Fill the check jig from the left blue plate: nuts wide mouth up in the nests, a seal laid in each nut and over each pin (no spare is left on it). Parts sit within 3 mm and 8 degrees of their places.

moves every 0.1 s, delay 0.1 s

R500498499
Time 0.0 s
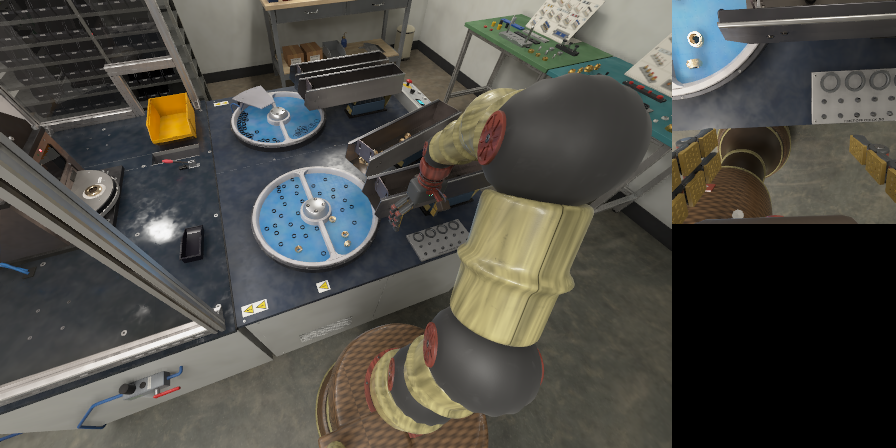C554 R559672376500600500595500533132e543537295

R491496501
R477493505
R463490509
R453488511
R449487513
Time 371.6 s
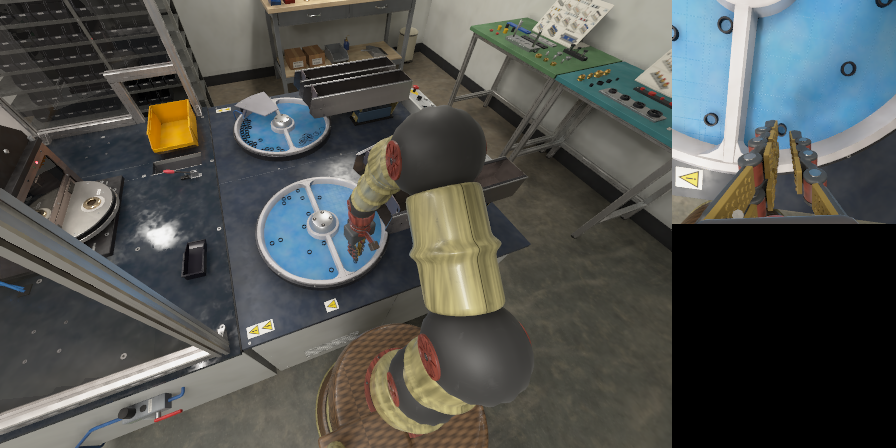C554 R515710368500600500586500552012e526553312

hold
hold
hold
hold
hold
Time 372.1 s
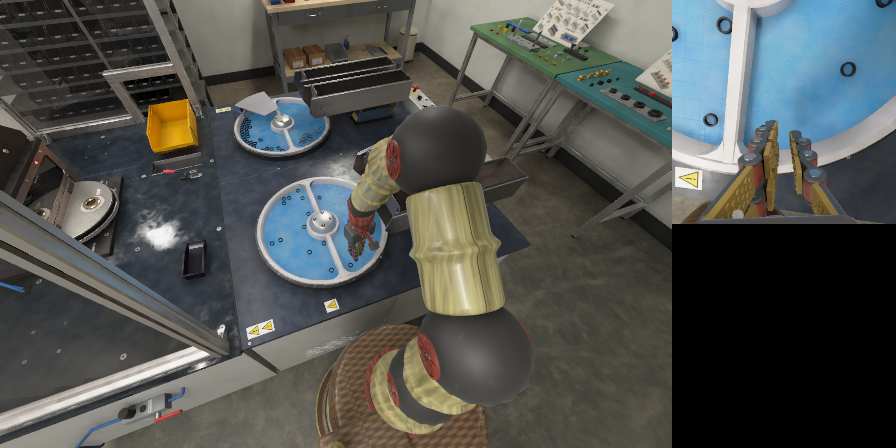C554 R515710368500600500586500552012e526553312

R498502506500500500515
R496507512
R497511510
R499512504
R500507499
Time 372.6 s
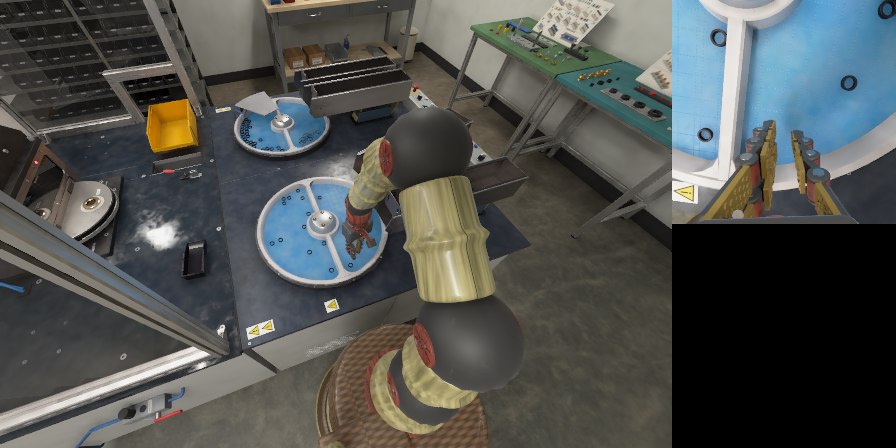C554 R514714372501600499586500552020e525556316

hold
R501498499
hold
hold
hold
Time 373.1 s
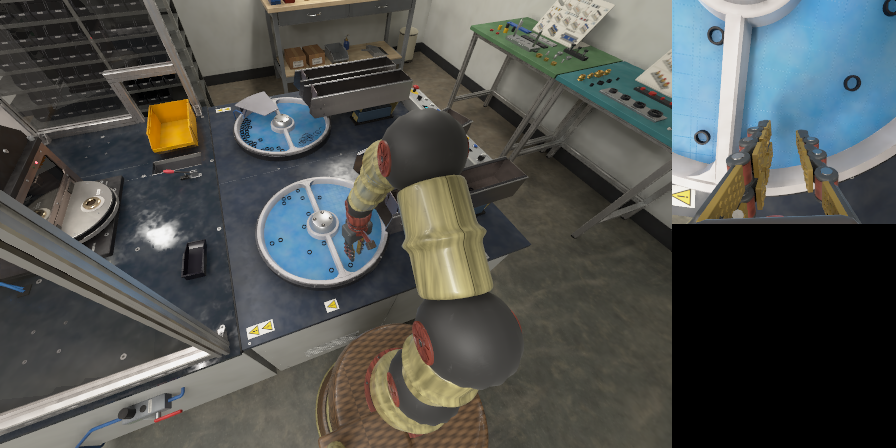C554 R514716372500600500586500552027e525557317

R499486500
R494476500
R479479502
R463490504
R454498506
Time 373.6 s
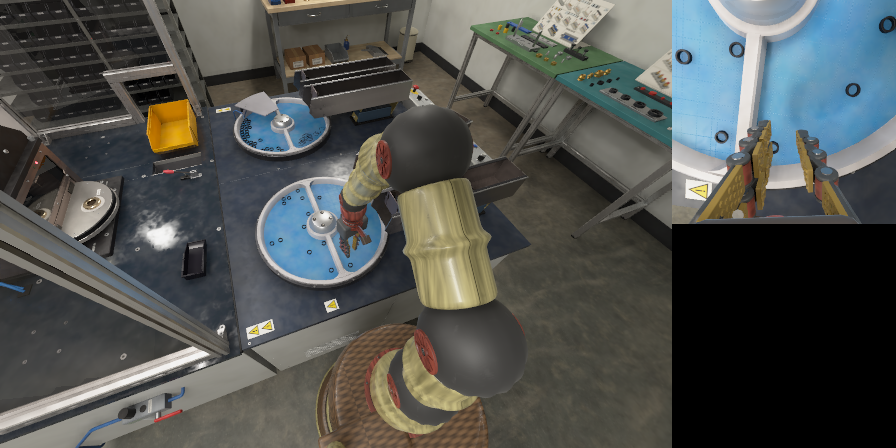C554 R507709373500600500586500552027e523554314

R453501507
R454502506500500501500
R455501505
R456502505
R458504505
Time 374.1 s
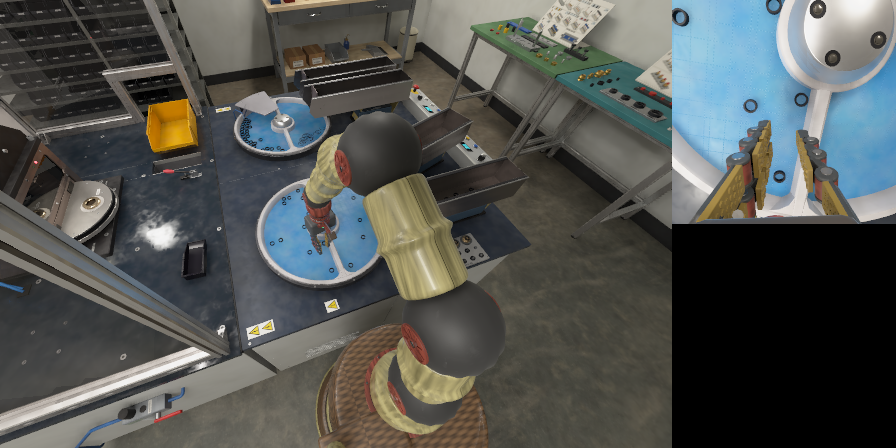C554 R481710376501600500586499552027e511558316

R472511503
R488515501
R498510500
hold
hold
